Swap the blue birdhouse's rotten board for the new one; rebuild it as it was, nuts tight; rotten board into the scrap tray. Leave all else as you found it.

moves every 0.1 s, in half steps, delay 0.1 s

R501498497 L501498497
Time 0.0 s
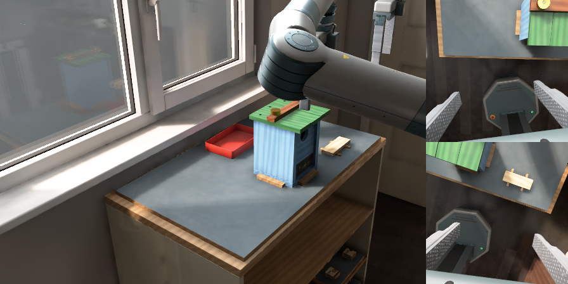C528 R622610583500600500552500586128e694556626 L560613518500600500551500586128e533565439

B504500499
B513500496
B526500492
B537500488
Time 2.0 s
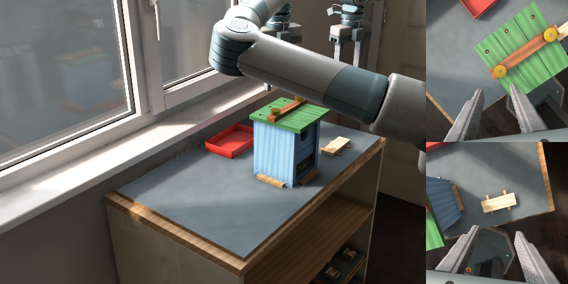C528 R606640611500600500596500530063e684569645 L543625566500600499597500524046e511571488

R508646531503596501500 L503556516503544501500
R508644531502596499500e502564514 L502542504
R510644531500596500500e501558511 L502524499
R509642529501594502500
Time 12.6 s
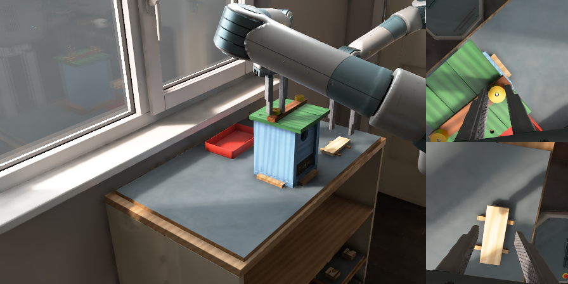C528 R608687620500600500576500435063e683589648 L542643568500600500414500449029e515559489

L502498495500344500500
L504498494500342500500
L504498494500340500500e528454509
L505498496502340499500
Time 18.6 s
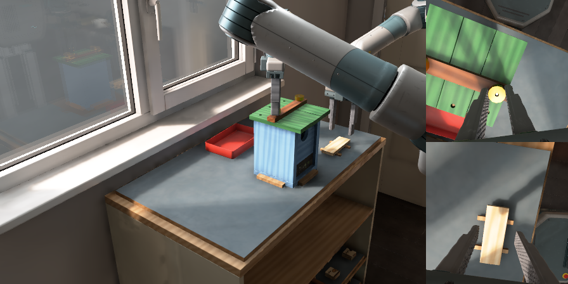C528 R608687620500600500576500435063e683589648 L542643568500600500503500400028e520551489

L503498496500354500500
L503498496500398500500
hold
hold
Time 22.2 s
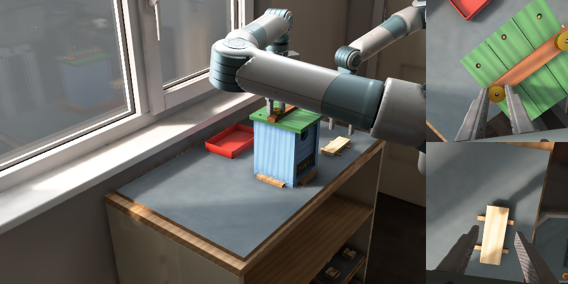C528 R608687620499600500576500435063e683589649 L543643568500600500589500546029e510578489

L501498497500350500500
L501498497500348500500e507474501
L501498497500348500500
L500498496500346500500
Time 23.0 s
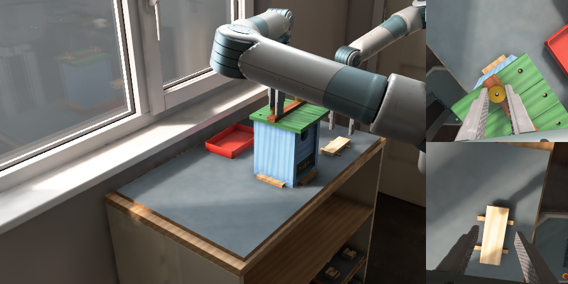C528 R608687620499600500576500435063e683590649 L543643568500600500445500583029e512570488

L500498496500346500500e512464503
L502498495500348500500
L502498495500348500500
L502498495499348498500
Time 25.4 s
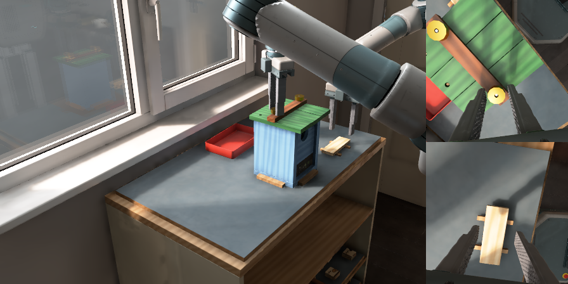C528 R608687620499600500576500435063e683589649 L543643568500600500508500400039e518554489

L501498497500658500500
L501498497500656500500
L501498497500654500500e484540499
L500498496500654500500
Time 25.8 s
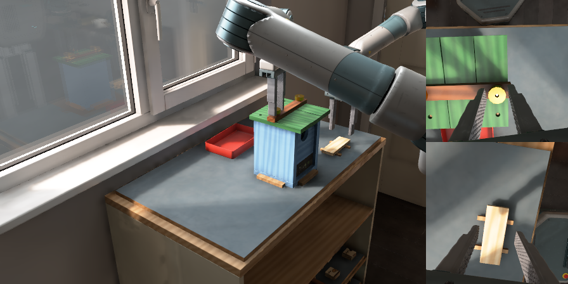C528 R608687620499600500576500435063e683589649 L543643568500600500428500430039e515561489

L501498497502654499500
L501498497500654500500
L501500497500654500500
L501500497500654500500e491532504
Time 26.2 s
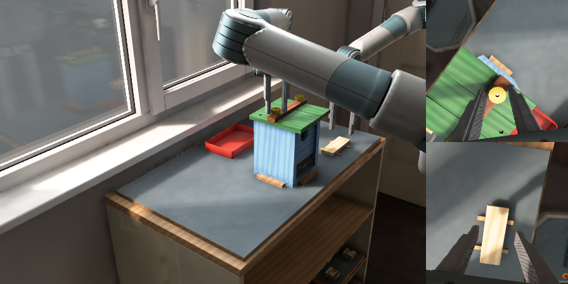C528 R608687620499600500576500435063e683590648 L543643568500600500400500498039e513565488

L501498497500652500500
L501498497500652500500
L500498496500652500500
L500498496500654500500
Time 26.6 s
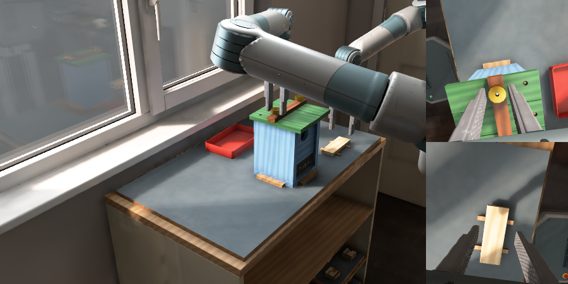C528 R608687620499600500576500435063e683589649 L543643568500600500441500581039e511571489

L500498496500654500500
L501498497500654500500e495528504
L501500497500654500500
L501498497500654500500
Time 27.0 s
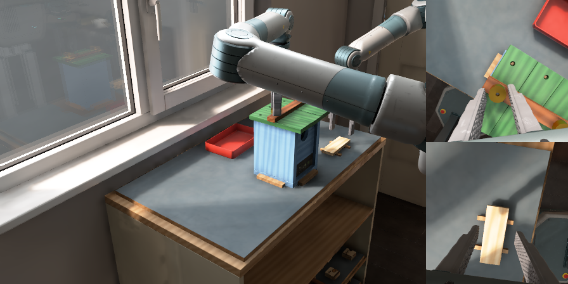C528 R608687620499600500576500435063e683589648 L543643568500600500522500597039e510576489

L501498497500652500500e498522505
L501498497500652500500
L501498497500632500480
L501498497500550500500
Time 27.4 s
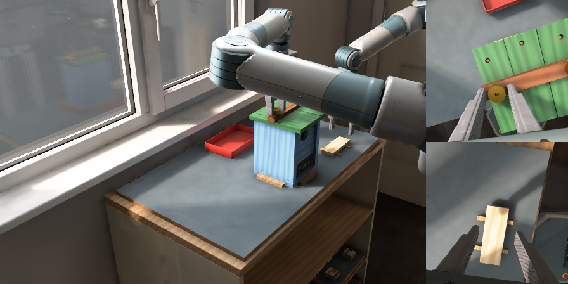C528 R608687620499600500576500435063e683589649 L543643568500600500588500548038e510579489

L501498497500460500500
L501498497500390500500e504480500
L501498497500360500500
L501498497500350500500
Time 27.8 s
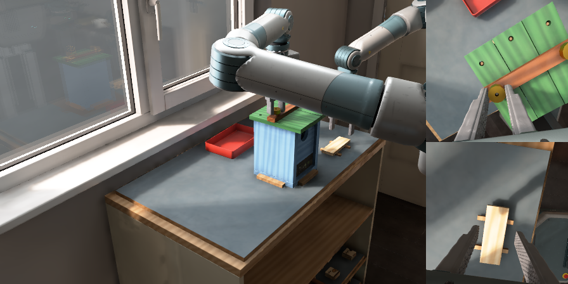C528 R608687620499600500576500435063e683590648 L543643568500600500578500562029e510577489

L501498497500348500500
L500498496500346500500
L500498496500346500500
L500498496500346500500e507474501
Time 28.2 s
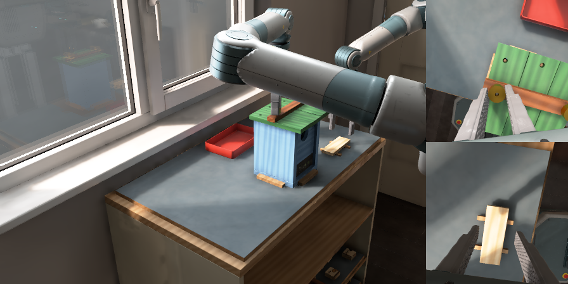C528 R608687620499600500576500435063e683590648 L543643568500600500505500600029e511574489

L500498496500346500500
L500498496500346500500
L500498496500346500500
L500498496500346500500
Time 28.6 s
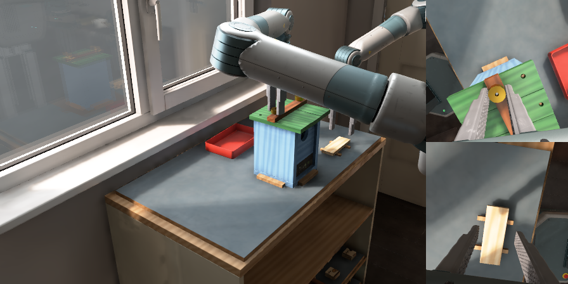C528 R608687620499600500576500435063e683590649 L543643568500600500428500569029e512569488

L502498495500348500500e511470504
L502498495500348500500
L502498495500348500500
L502498495500346500500e515464504
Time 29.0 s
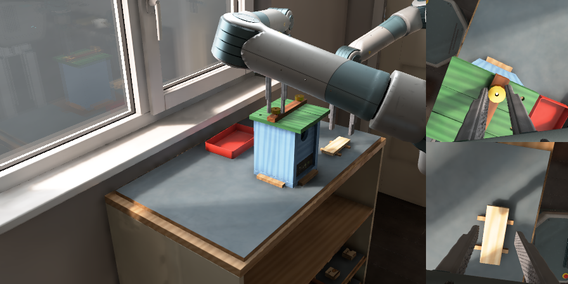C528 R608687620499600500576500435063e683589649 L543643568500600500400500492029e514564488

L502498495500346500500
L502498495500346500500
L502498495500344500500
L502496495500342500500e522456505
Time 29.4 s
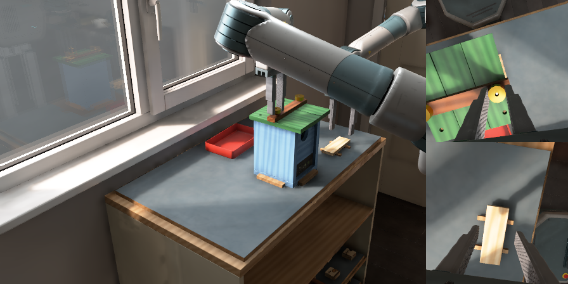C528 R608687620500600500576500435063e683589649 L542643568500600500441500419029e516558489

L502496495500340500500
L503494496500338500500
L503494496500338500500
L503494496500354500500
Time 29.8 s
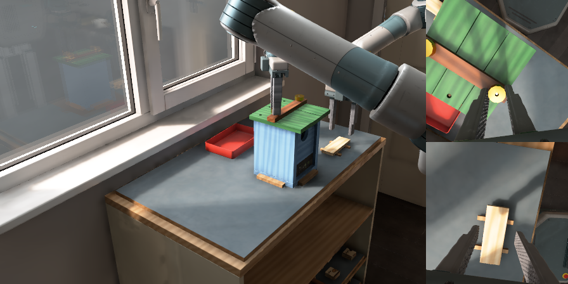C528 R608687620500600500576500435063e683589649 L542642568500600500526500403029e520550489

L503494496502398499500
hold
hold
L501498497500494500500
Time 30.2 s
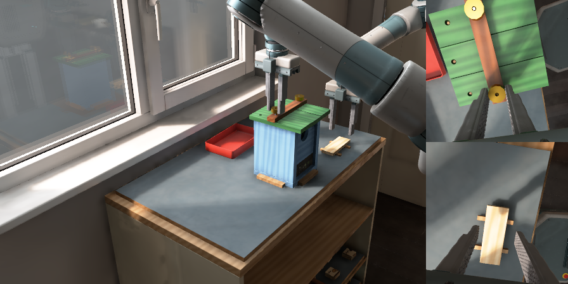C528 R608687620499600500576500435063e683589649 L543642568500600500572500431029e523546489

hold
hold
R499516498 L500474496500510500500
R498534501 L495452494500528500500
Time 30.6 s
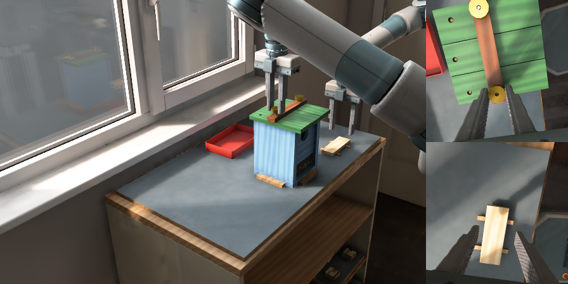C528 R608687620499600500576500435063e683590649 L543642568500600500573500432029e523546490

R496552502 L479438488500564500500
R497558499502500499500 L457442480500600500500
R497552499e472518502 L436468473500624500500
R498540496 L420496467500636500500e433594456
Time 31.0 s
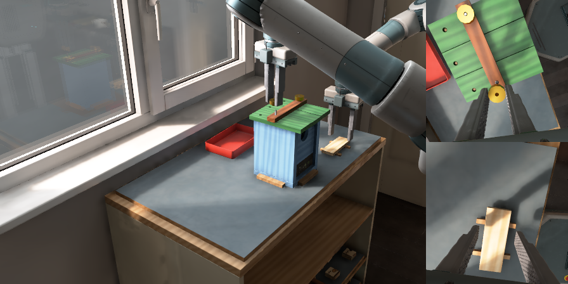C528 R608695621500600500576500435063e679593649 L539633566500600500543500410029e519547484

R499524498 L413520466500638500500e420640458
R501512497500500500471 L412532464500636500500e424654461
L413538466500634500500e442638466
L418540466501632502500e460604466
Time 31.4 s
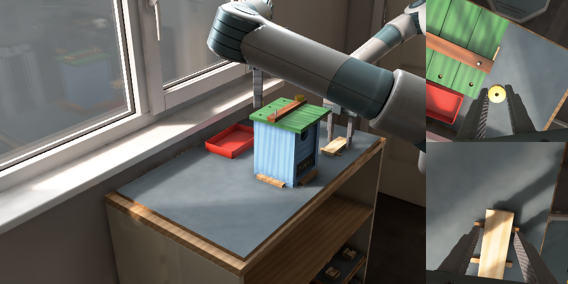C528 R607699620500600500576500435045e678594649 L525636562501600500469500405029e507569477

L422542466501630502500e472576469
L426546469501630502500e478560468
R501494497500498500500 L428552470501630502500e483550473
R501476497498496501500 L429556472500630500500e485554472
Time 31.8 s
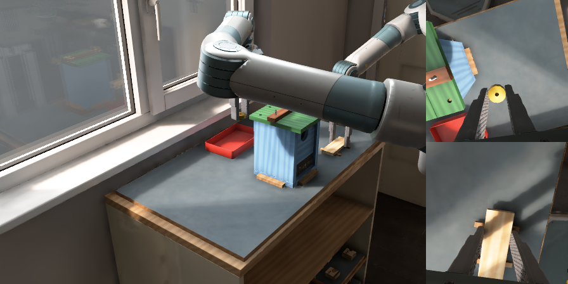C528 R607699620500600500576500435044e678594649 L512643557500600500414500450029e503580471

R498452496497490504500 L434562472500632500500e487552477
R492420493493480508500 L437568474500634500500e489554476
R486392489488466512500 L443572474501636502500
R476374482485456516500 L450578477501636502500
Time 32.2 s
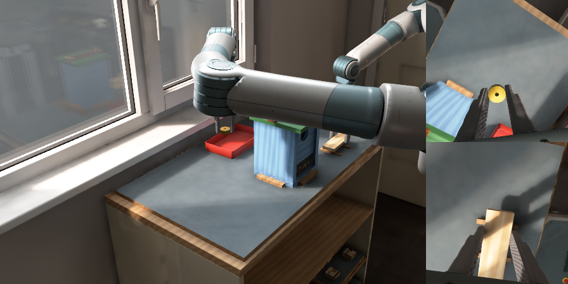C528 R607692620498600498580501440044e683590649 L501654553500600500402501521029e501588467

R467364478485450520500 L454582478501636502500e494564487
R455362470484448523500e521462492 L458586482500636500500
R446362466485446525500e508460494 L464590484500638500500
R436362462486446527500e494458496 L469592486500640500500
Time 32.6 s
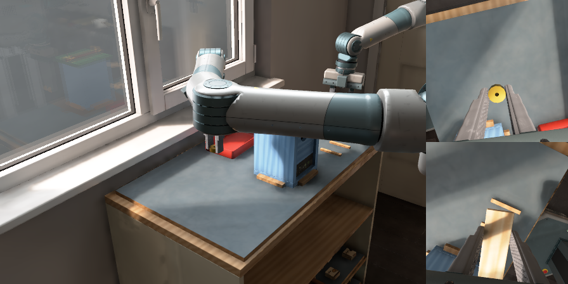C528 R601671617488599488593506464044e689584647 L494667550500600500443500582029e500597465

R430366456487446528500 L476596487500640500500
R425370449490446529500 L482598491500640500500
R418374439490446531500 L488598493500638500500
R412380431492446535500 L493590494503624501500
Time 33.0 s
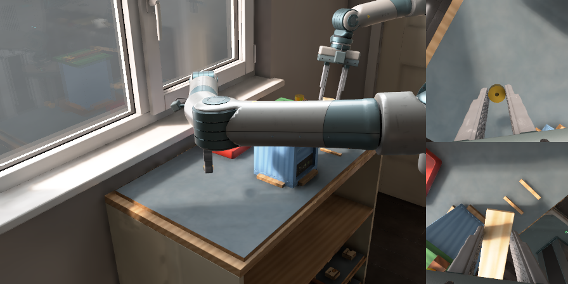C528 R590649610479595476598520492044e686579647 L490683548500600499517501599029e500606465

R402390420493446537500e431472499 L496572495503594501500
R397404409494448538500e424474498 L498550496503560501500
R393418400495448540500e412480497 L501526497
R391434392495450542500e407488495 L501512497
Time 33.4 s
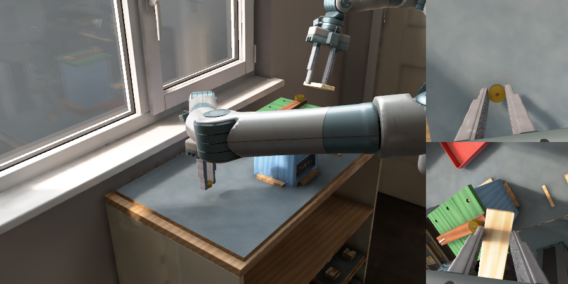C528 R574632598470589465590539520044e674574647 L489695548500600500563500578029e501611465

R389452387496452544500e403502495 L501502497500504500500
R389468382497454546500e397514493
R390484379500454547500e395526492
R398494387502458546500e397530489 L502496499
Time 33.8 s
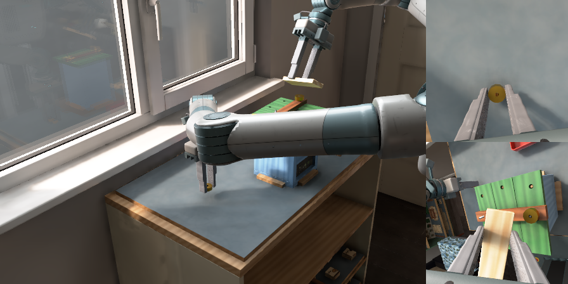C528 R556625580461580454570558542044e658574645 L489696548500600500565500576029e501611465

R417504404501468539500e412530486
R442504428500478529500
R469504457
hold
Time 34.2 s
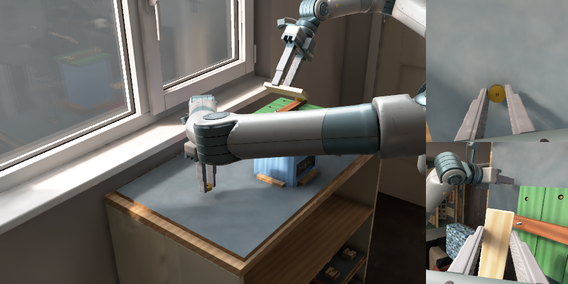C528 R543625565455572447548570553044e646578644 L489696548500600500565500576029e501611465

hold
hold
hold
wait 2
R502500499 L502498499
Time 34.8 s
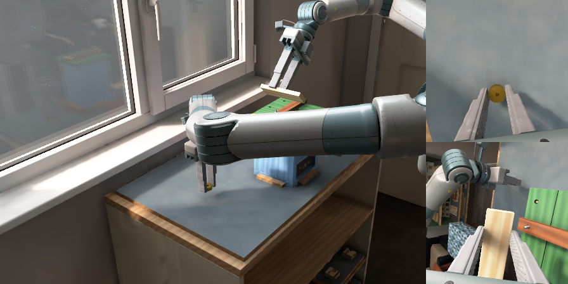C528 R542625564454571447547571553044e646578644 L489696548500600500565500576029e501611465

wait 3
L502514499
L502528499
L502534499
L502526499
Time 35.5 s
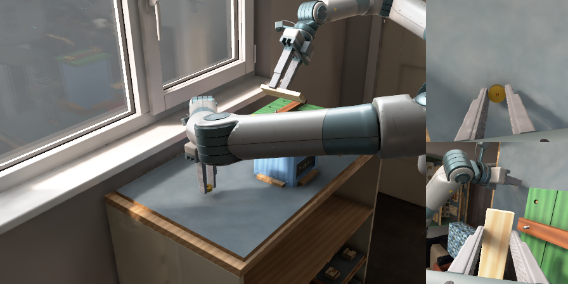C528 R542625564454571447547571553044e646578644 L489699548500600500565500576029e501613466

L502516499
L501506497500500500516
hold
hold
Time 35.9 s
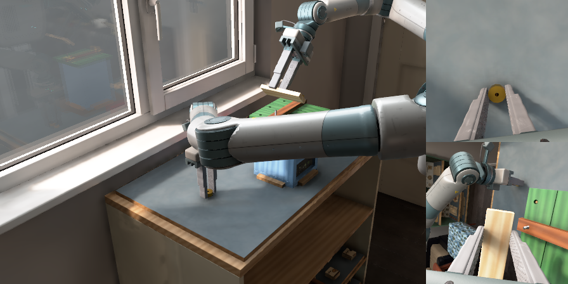C528 R542625564454571447547571553044e646578644 L489701548500600500565500576045e502614466

hold
L502494499
L504472498
L506446499504500498500
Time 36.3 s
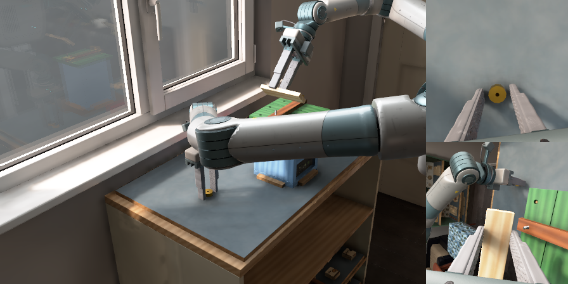C528 R542625564454571447547571553044e646578644 L489701548501600500565500576045e502614466

L518410500512500492500
L532384503517500485485
L554366501524500480500
L572360499525500477500
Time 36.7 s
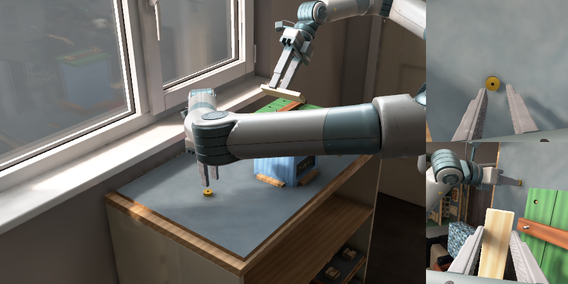C528 R542625564454571447547571553044e646578644 L493685549506599508565490575030e500607459

L585362497526500476500
L590362498526500476500
L590364499526500475500e495464443
L592362498526502475500
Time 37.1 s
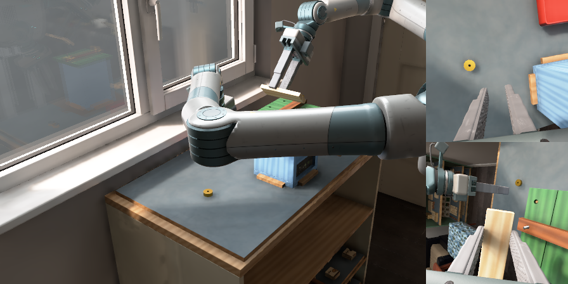C528 R542625564454571447547571553044e646578644 L507663549518596523563471572030e498601448

L592362498526502475500
L592360498528500476500
L592360498528500476500
L591360497526500475500
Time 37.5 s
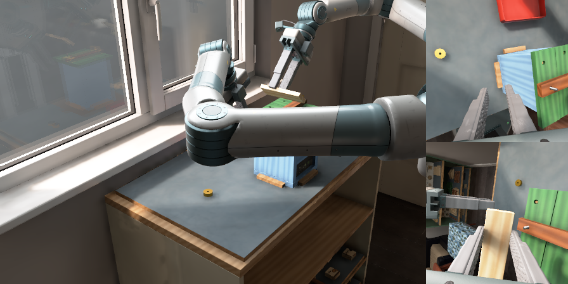C528 R542625564454571447547571553044e646579644 L521641549530588536558453567030e498596440

L591360497526502475500e502478471
L594368502526502475500e501480475
L598408520526500476500
L598458538523500478500
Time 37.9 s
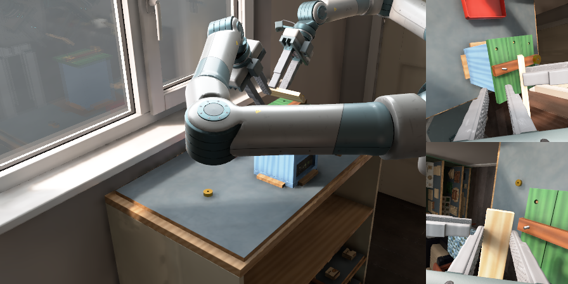C528 R542625564454571447547571553044e646578644 L534622549540579547552438559030e498593437

L585506548
L565534549509502491500
L543540539
L531532528
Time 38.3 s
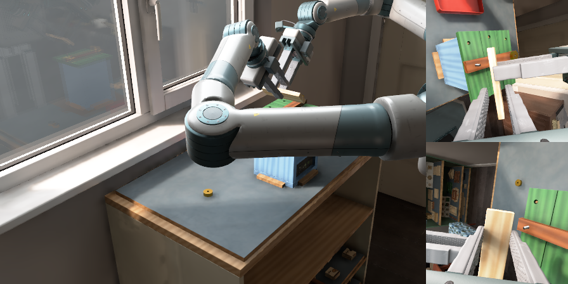C528 R542626564454571447547571553044e646578644 L547623557546571553547430554030e498598441

L518520514
L510508506502500499470
hold
hold
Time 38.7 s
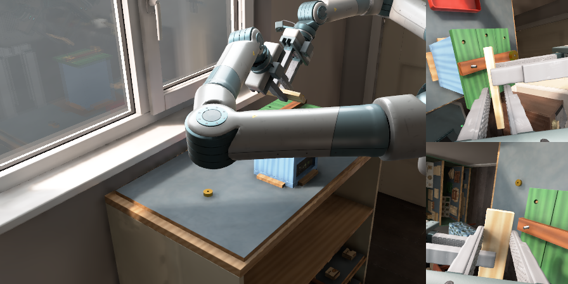C528 R542625564454571447547571553045e646578644 L549626559547571553546429553012e498599443

hold
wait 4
R501500497500498500519
hold
hold
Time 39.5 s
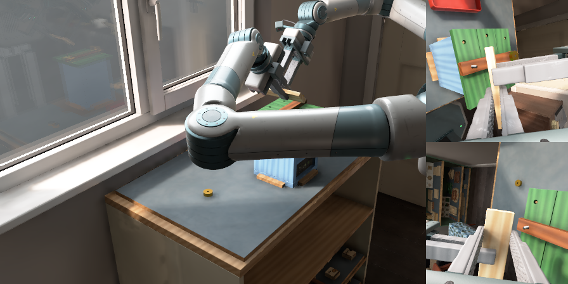C528 R542625564454571447547570554063e646578644 L549625559547570554546429553011e498599443

hold
hold
hold
R509490505500502500500 L496506491498500501500
R518478516498506496500 L486520480
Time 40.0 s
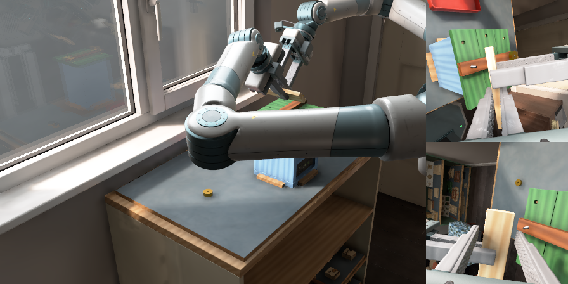C528 R542626564454571446546570554063e646578644 L549625559547570554546429553011e498600443

R525472524491524482500 L469538457493500508500e501504464
R526478527480550458500 L450552431484500517500e502494453
R526488527468576438482 L443576416473500526500e502484462
R526494527462592425500 L452610417464500530500e501490484
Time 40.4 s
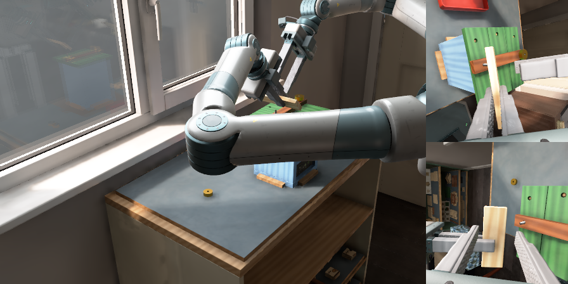C528 R545622568455573449563566540063e650573644 L543632552543575550550434557011e498599436

R526498527461602423500 L466642428459500535500e500502509
R527498529463608422500 L477658438458500538500e498508529
R528498531467612425500 L482662442456500538500
R528500531468616427500e497422470 L484664443456500538500
